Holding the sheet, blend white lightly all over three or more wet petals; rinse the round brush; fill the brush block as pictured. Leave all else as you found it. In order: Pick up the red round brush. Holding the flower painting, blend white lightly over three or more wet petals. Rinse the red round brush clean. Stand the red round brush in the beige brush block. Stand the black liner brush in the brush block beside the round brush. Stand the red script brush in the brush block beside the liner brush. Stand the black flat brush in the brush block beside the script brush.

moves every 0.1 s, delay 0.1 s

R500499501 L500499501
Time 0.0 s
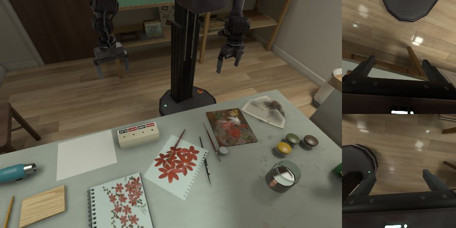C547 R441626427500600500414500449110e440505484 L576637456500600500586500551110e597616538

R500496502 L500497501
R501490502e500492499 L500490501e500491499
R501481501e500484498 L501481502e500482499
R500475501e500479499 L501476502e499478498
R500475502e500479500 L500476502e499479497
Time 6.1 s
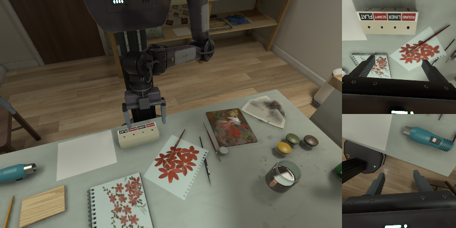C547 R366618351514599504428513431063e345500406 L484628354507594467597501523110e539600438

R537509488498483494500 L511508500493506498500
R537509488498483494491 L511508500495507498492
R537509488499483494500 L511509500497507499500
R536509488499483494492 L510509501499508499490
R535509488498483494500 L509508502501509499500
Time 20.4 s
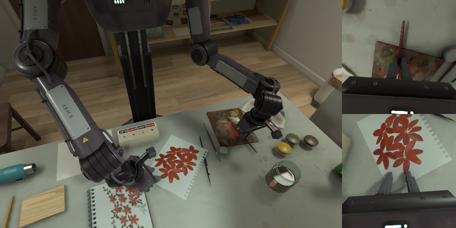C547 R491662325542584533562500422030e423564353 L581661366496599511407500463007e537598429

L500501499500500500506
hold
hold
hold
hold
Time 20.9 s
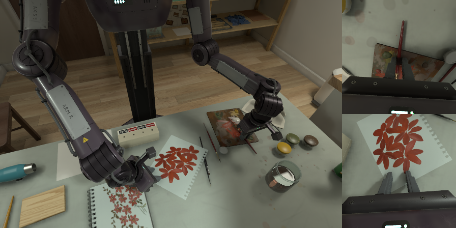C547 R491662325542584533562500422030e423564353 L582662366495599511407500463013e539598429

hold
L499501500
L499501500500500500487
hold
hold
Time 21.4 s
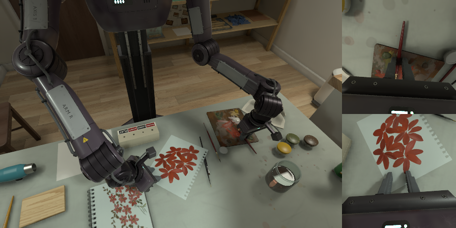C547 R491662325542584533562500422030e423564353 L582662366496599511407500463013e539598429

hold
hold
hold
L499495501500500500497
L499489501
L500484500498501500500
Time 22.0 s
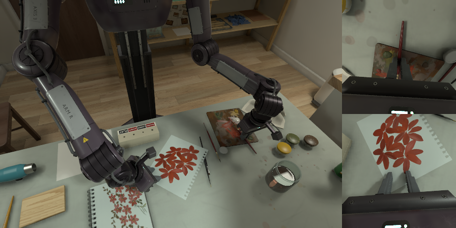C547 R491662325542584533562500422030e423564353 L582661366495599511407500463007e538598429

L500481500497502499500
L500482501494503498500
L502484502490504497509
L502486502487505497500
L502486502486506497500
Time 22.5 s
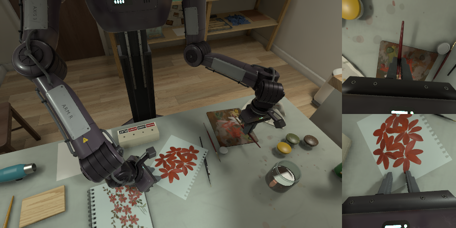C547 R491662325542584533562500422030e423564353 L582652366499600499405499468008e531599428

L502486502485506496500
L502486502485506496500
L502485503485507496509e489503516
L502486502486507496500e490503516
L501488502488505497500e496503514
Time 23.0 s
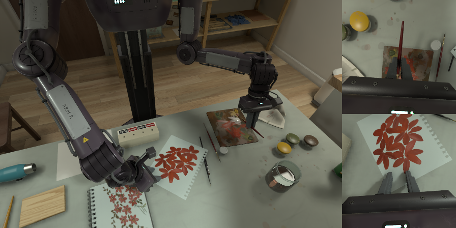C547 R491662325542584533562500422030e423564353 L584644367505595470402499481008e523601436

L501490502491504498500e502503512
L501494501495502499500
hold
hold
hold
L499508500
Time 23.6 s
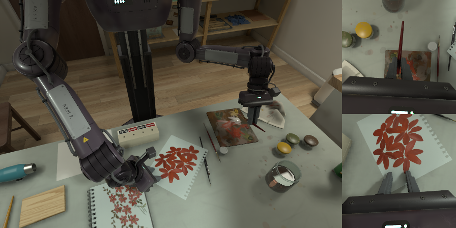C547 R491662325542584533562500422030e423564353 L584641368506591460401500486008e522602440

L499516499
L500515499e515501528
L500510499e515499521
L500507499e512499512
L500503498e509500507
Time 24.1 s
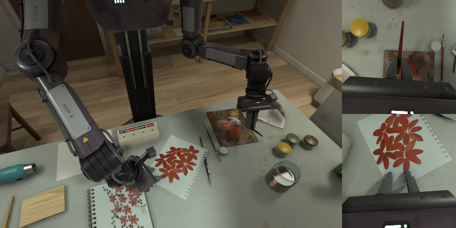C547 R491662325542584533562500422030e423564353 L584647367506591460401500486008e528602451

L500501499e508500505
L499501499e508499505
L499501500e509499505
L499501500e508499505
L500501500e508499505
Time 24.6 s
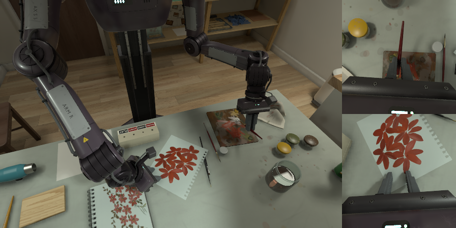C547 R491662325542584533562500422030e423564353 L584648366506591460401500486008e532601454

L499499499e507499503
L495492497
L489484494
L478484488
L467488483499500499500e487502498
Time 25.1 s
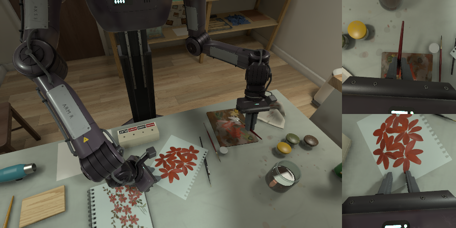C547 R491662325542584533562500422030e423564353 L582646365506591460401500486008e534601454

L459493478498500499500e489501507
L454497476497500500500e498499511
L454498475497500500500e507498511
L454498476e513498506
L454498475498500500500e517498500
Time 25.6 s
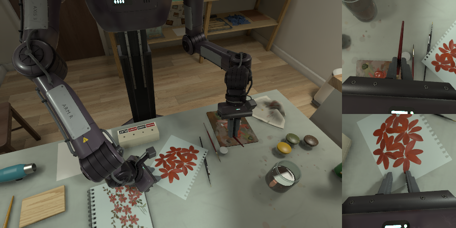C547 R491662325542584533562500422030e423564353 L560642352506590457401500485008e531601457

L454498475497500500500e519497494
L453498476497500500500e520497488
L454499476498500500500e518498481
L456501477498501499500e514498476
L460503479498501499500
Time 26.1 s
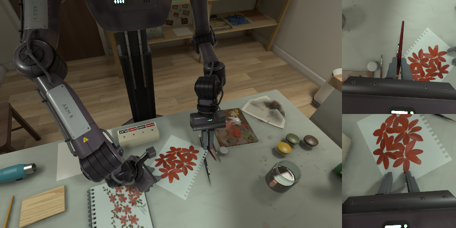C547 R491662325542584533562500422030e423564353 L534642338507588453401500485008e541600453

L467508483
L476512488499500501500
L483512492
L488510494
L492506496
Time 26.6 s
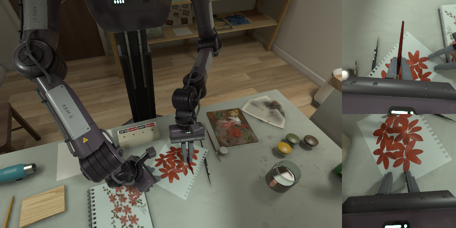C547 R491662325542584534562500422030e423564353 L518647330507587452401500485008e545599442

L495502498
L496500499
L496501499
L496501498
L496501498
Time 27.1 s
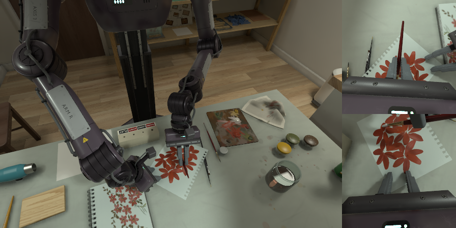C547 R491662325542584533562500422030e423564353 L515649328507587452401500485008e544598439

L496501498
L497501498
L499500500
L501500503
L503500504
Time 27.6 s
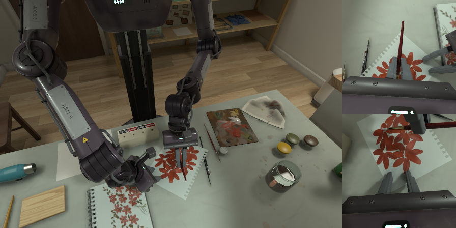C547 R491662325542584534562500422030e423564353 L513649327507587452401500485008e544598437

L505500503
L505500503
L505500504
L505501503
L505501501
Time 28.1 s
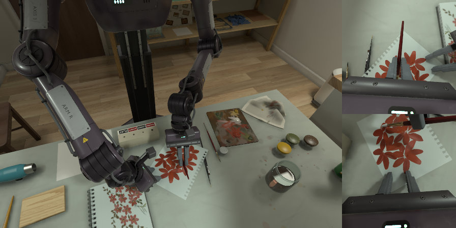C547 R491662325542584534562500422030e423564353 L516649329507587452401500486008e545598440

L500500498
L494500496
L491500495
L491501495
L494500495
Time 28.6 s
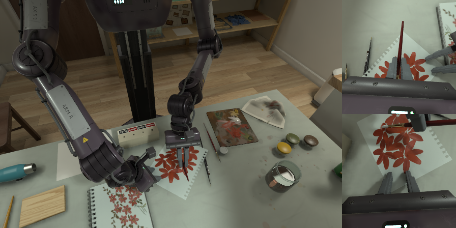C547 R491662325542584533562500422030e423564353 L515650327507587452401500486008e544598438

L498500497
L502500501
L506500504e498501504
L508500505e499501505
L507500504e501501504
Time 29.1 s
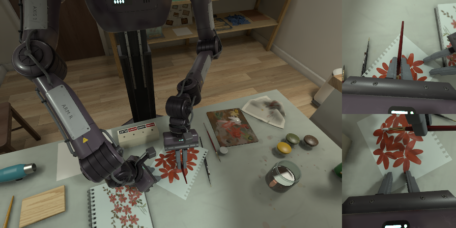C547 R491662325542584534562500422030e423564353 L514650326507587452401500485008e544598437

L507501504e501500503
L507501504e501500504
L505500502e500500501
L502500499e499500498
L497500497e498500495
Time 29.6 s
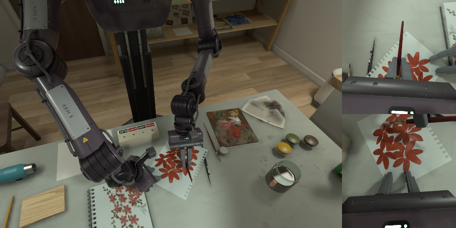C547 R491662325542584533562500422030e423564353 L518651328507587452401500485008e545598440

L494500496e497500493
L492501496e497500492
L493500496e497500492
L493500496e497500492
L493500497e496499493
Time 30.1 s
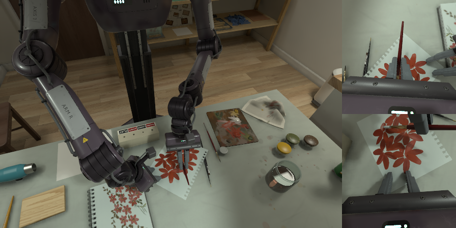C547 R491662325542584533562500422030e423564353 L515651326507587452401500485008e544598437

L498500499e498500496
L504500500
L507500502
L507500504
L506500504
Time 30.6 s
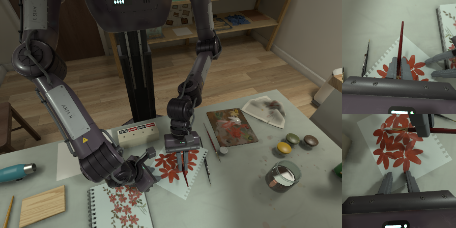C547 R491662325542584534562500422030e423564353 L515651325507587452401500485008e543598436

L506500504
L505500504
L503500504
L502495503
L503490501499500499500
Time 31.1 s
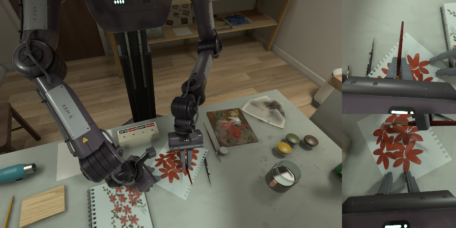C547 R491662325542584533562500422030e423564353 L518652327507587452401500485008e545598439

L505488502493500498500
L507488505489500498500e521493514
L505492505492500499500
hold
hold
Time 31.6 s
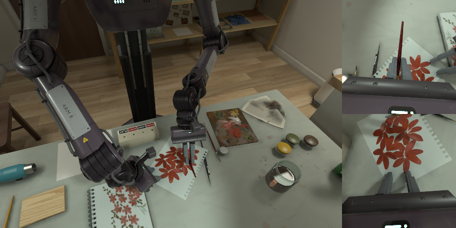C547 R491662325542584533562500422030e423564353 L521646328509581442401500485008e551596443

L500500500
hold
hold
hold
L501500501
hold
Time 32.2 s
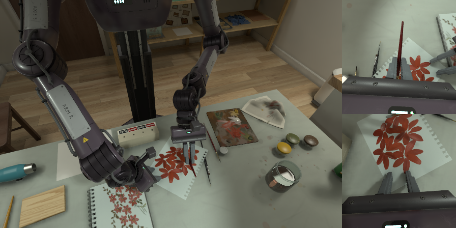C547 R491662325542584533562500422030e423564353 L521646328509581442401500485008e552596443

hold
hold
L500503500
L501506500
L504505499
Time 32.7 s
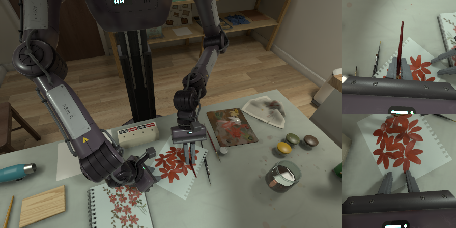C547 R491662325542584533562500422030e423564353 L521647328509581442401500485008e552596443

L506502499
L507501499
L507501499
L508501498
L507501498
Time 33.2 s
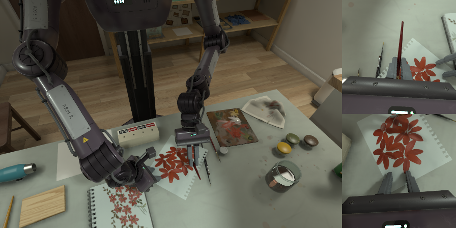C547 R491662325542584533562500422030e423564353 L525649327509581442401500485008e552596444

L503500500
L497500503
L494500503
L493500503
L494500502
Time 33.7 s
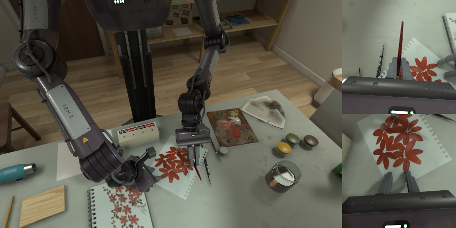C547 R491662325542584533562500422030e423564353 L525649328509581442401500485008e552596444

L494500502
L492500502
L491500501
L498501498
L506501497
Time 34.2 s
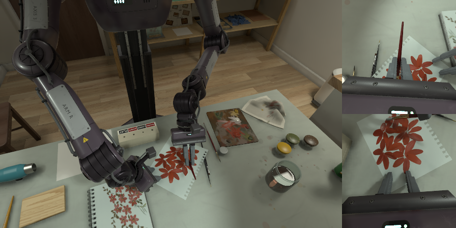C547 R491662325542584533562500422030e423564353 L521650328509581442401500485008e552596443

L509500497
L509500497
L509500497
L509500497
L506500497e496502499
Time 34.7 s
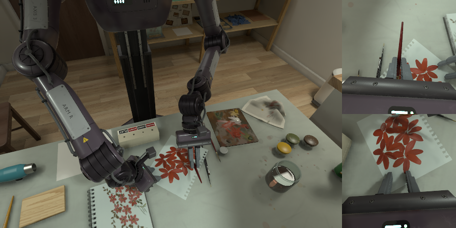C547 R491662325542584533562500422030e423564353 L526650326509581442401500485008e552596443

L502500497
L496501500
L494500502
L492500503
L492500503
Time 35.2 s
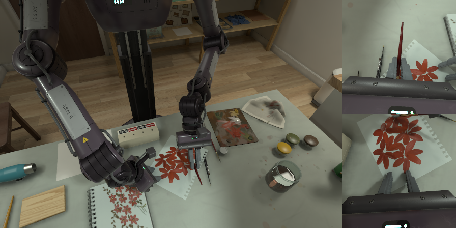C547 R491662325542584533562500422030e423564353 L525650326509581442401500485008e551596442

L492500503
L492501503
L492501503
L492501503
L494500501
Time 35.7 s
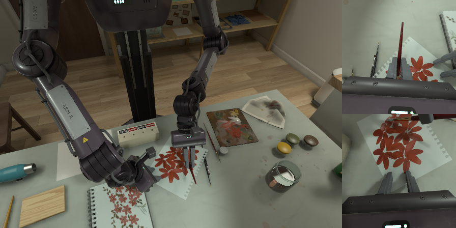C547 R491662325542584533562500422030e423564353 L521651327509581442401500485008e551596442

L498500498
L503500497
L507500497
L508500497
L509500498
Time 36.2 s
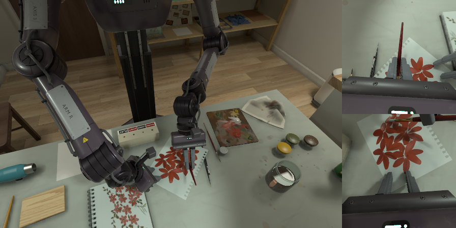C547 R491662325542584533562500422030e423564353 L522651326509581442401500485008e551596441

L508501498
L508501498
L509500497
L508500497
L502500499
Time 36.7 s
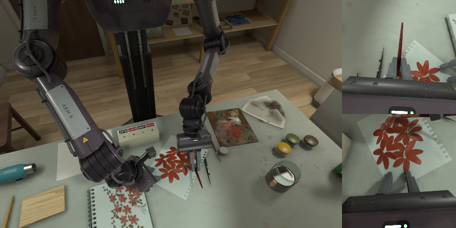C547 R491662325542584533562500422030e423564353 L526652324509581442401500485008e551596441

L495500500
L492500501
L492500501
L492500502
L493500502e495502500
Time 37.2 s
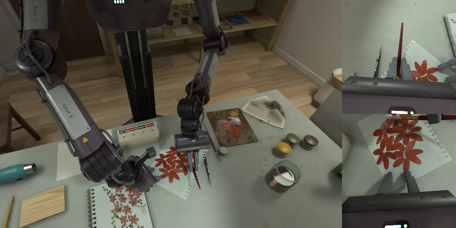C547 R491662325542584533562500422030e423564353 L524652324509581442401500485008e551596440

L494500502
L493500503
L494500503
L496499504
L501492505
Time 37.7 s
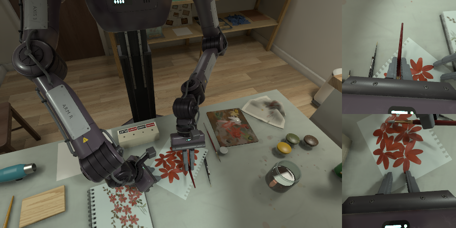C547 R491662325542584533562500422030e423564353 L520652325509581442401500485008e550596440

L507485507
L517482512499500500500
L526483517498500500500
L534487523497500500500e512495532
L540492527497500500500e513491536
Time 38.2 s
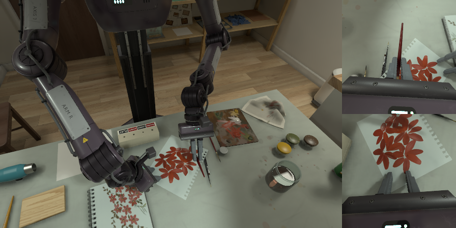C547 R491662325542584534562500422030e423564353 L529644332509580440401500485008e554595448

L543494528497500499500e516487536
L543494528496500499500e518483534
L542494528496500499500e518480533
L542494528497500499500e518477531
L543494528497500500500e518474529
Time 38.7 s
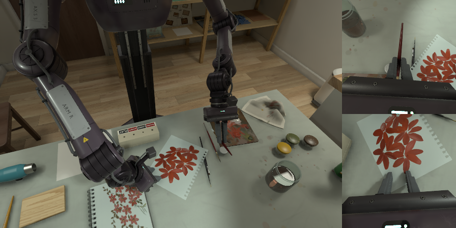C547 R491662325542584533562500422030e423564353 L553641347510575435401500486008e564587469

L542494528497500500500e516472528
L541495528497499499500e514472526
L540496527497499499500e511473523
L534500522497500499500e507479517
L528504518e503486511
